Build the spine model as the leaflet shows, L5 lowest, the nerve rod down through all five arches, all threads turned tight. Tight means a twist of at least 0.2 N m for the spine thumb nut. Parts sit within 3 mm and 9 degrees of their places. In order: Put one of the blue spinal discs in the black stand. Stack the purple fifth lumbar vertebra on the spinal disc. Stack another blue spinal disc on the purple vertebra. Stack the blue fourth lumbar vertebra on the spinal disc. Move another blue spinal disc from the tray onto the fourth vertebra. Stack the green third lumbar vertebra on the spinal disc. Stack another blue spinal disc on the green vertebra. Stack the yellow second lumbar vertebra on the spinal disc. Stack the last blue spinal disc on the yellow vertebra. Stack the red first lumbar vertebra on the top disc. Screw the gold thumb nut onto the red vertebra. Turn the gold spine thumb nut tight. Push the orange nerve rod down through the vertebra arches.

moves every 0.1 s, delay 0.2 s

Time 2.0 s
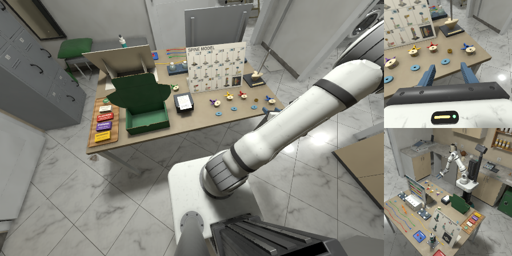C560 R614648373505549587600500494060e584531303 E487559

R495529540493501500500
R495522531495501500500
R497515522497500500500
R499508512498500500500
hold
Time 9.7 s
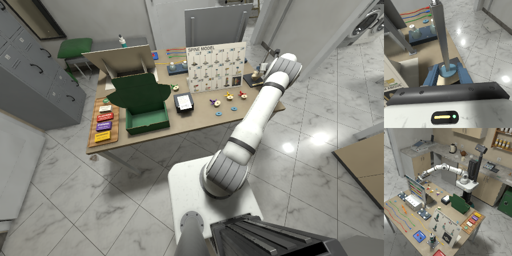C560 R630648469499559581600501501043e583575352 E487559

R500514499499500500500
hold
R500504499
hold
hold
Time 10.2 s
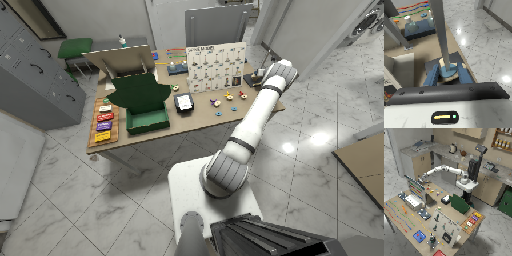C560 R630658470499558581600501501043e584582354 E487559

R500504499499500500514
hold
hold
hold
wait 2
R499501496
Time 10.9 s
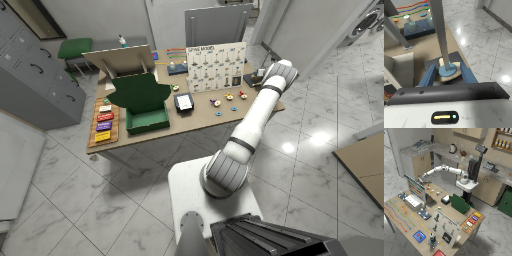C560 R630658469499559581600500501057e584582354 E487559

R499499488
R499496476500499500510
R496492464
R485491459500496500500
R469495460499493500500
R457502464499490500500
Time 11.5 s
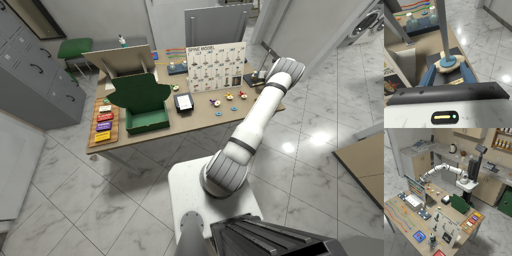C560 R629658463498558581600501502057e584573349 E487559

R451504466499489500500
R449505466499489500500
R449504466499489500500
R449505467499489500500
R450505467500488500500
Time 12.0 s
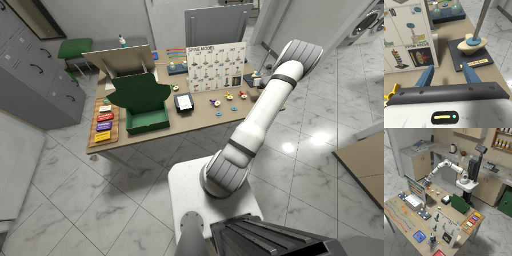C560 R609657442487559580599500516067e579556343 E487559

R450505466500488501500
R449505466499489501500
R449504466499489500500
R449505466499488500500
R451505466500488500500
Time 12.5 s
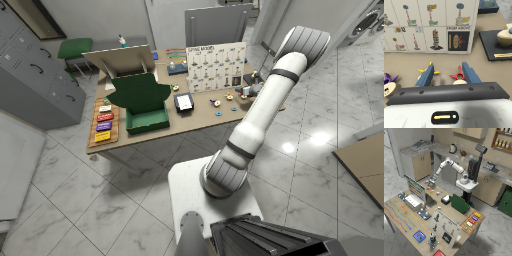C560 R587660427474559576595500532067e573547339 E487559

R450505466500488500500
R452504467499489500500
R456504470499490501500
R465503476500492501500
R475503483500494500500
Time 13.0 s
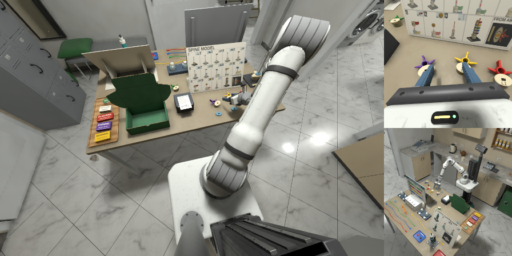C560 R560662408460560569586499551067e566541337 E487559

R486501490
R494500496
hold
hold
R496505505500499501500
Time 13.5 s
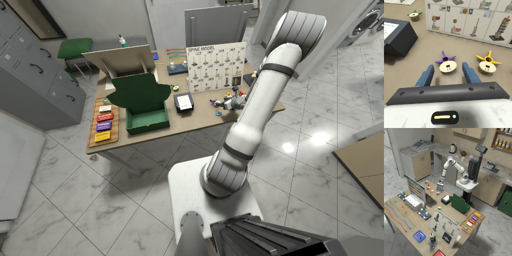C560 R549663400454560565582499558067e563540337 E487559

R493510510
R491515512
R493516509
R496516505
R498516503
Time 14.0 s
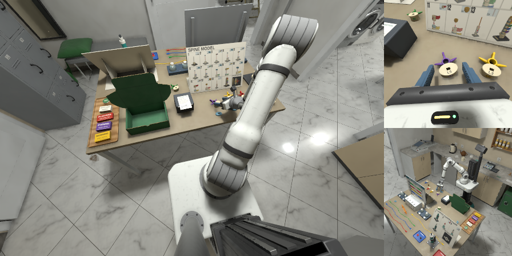C560 R547667403453560565581500559067e562543340 E487559

R499515502
R499513501
hold
hold
R500500499
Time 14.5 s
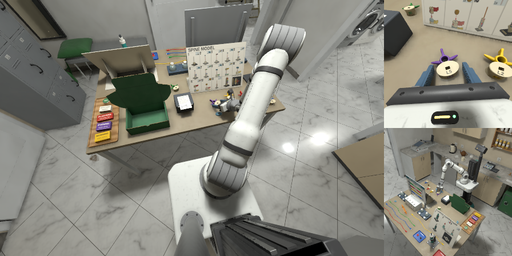C560 R545675405453560565581500559067e563550346 E487559

R500500499500500500460
R500500500500500500460
R500500500500500500460
R500500500500500500460
R500500500500500500460
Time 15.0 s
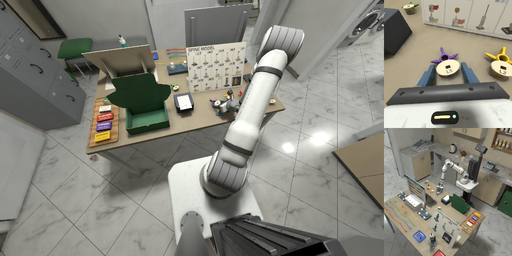C560 R545675405453560565581500559057e563550347 E487559

R500500500500500500490
R500500500500500500490
R500500500500500500490
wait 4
R500491500
R501481501
R506468504500501500500
R512460509500502500500
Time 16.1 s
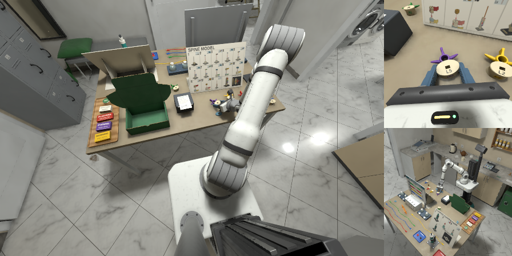C560 R545673405453560565581500559049e563550346 E487559

R523459519500505500500
R532463527500506500500
R539467532501507500500
R541468533501507500500
R540468533501508500500
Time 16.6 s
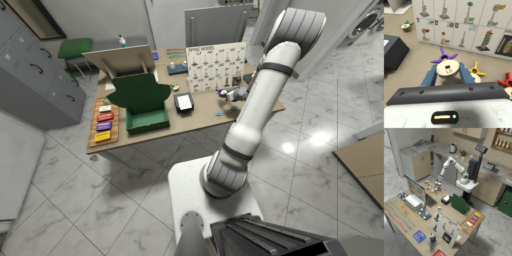C560 R555655414457560568585500553049e561538336 E487559

R540469532500508500500
R540469532500508500500
R540469532500508500500
R540469533500508500500
R540469533501508500500
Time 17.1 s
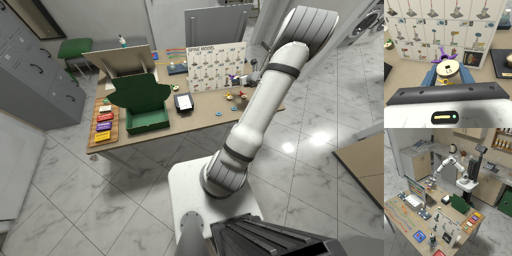C560 R574641428465560572590501543049e563537332 E487559

R540468533501507500500
R540468532501507500500
R541469532500508500500
R540469532500508500500
R539468532501508500500
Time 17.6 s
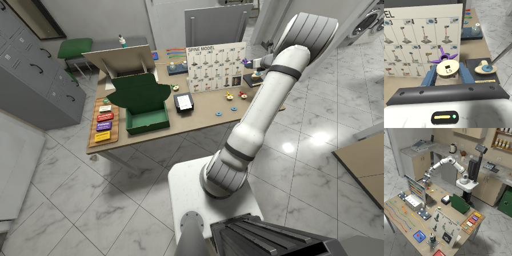C560 R596624446475560576595501530049e568540334 E487559

R540468532501508500500
R540469532501508500500
R540470532500507500500
R537471530501507500500
R533474526501506499500
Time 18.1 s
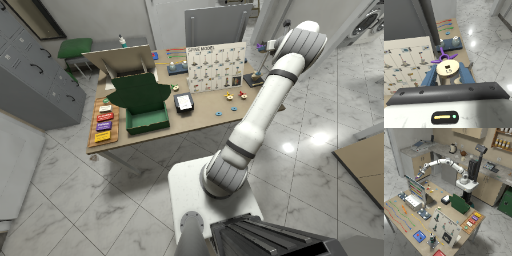C560 R616609462485560579598501517049e574549340 E487559

R524480519501505500500
R516487513501503500500
R508493507501502500500
hold
hold
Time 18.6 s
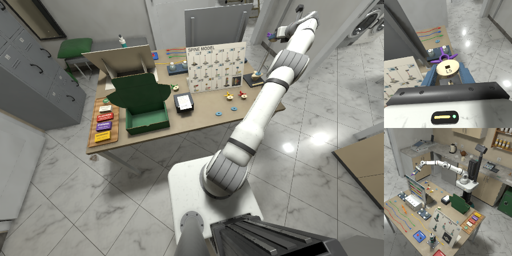C560 R629599472492560580600501509049e581567349 E487559

hold
hold
R500506496
R500514491
R501522489
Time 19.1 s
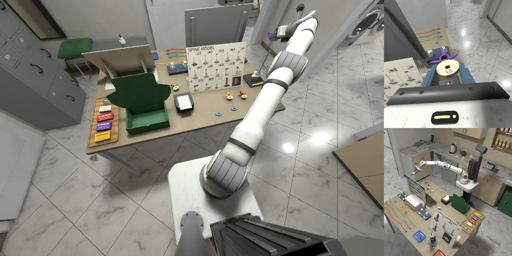C560 R629599473492560580600501509049e581569349 E487559

R501527490
R501526494
R500521497
R500517499
R500516500
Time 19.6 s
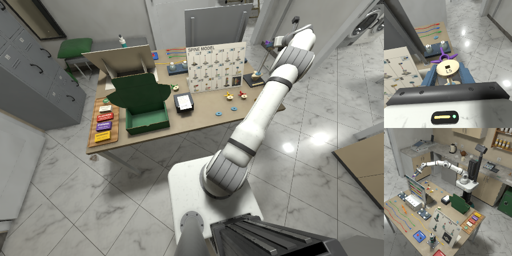C560 R629610469492559580600501509049e581563346 E487559

R500518500
R500520500
R500529499
R500539500
R500548500
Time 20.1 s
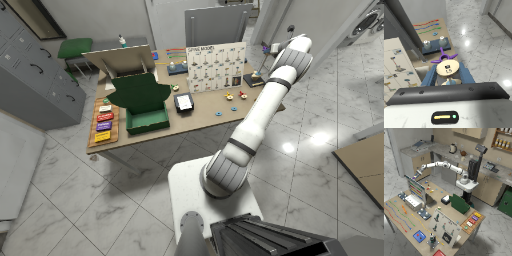C560 R629620469492560580600501509049e581566347 E487559

R500551499
R500551499
R500548499
R500539499499500500500
R500528499
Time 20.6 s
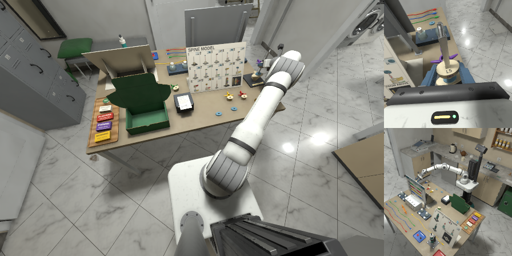C560 R629644469492559580600501509049e584574351 E487559

R500518499
R500513499
hold
hold
R500503499500500500514
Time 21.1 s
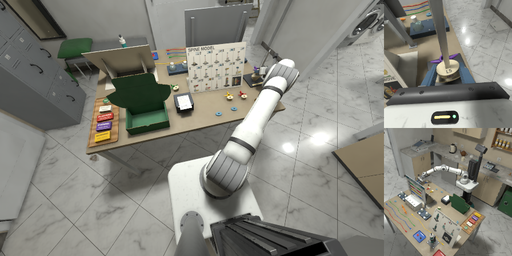C560 R629655469492560580600501509049e585582353 E487559

hold
hold
hold
hold
hold
R500501500
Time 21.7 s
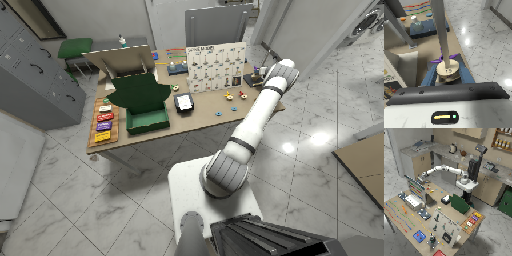C560 R629655469493559580600500509049e585582353 E487559

hold
R500498499
R501498491
R501496481499500500484
R502490466
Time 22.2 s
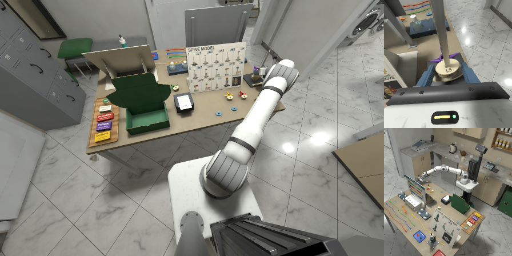C560 R629656469492560580600501509063e585582353 E487559

R501484457499502501500
R492474462499509503500
R479468475497517505500
R466468492496523506500
R461472502496527507500
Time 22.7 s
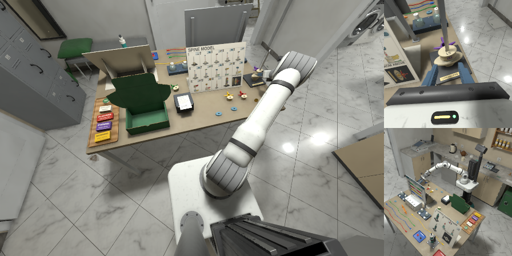C560 R629650453495560580600502504047e584564345 E487559

R459477506497528508500
R458481506499529508500
R457487501500529508500
R457493496501529507500
R458502487502529506500
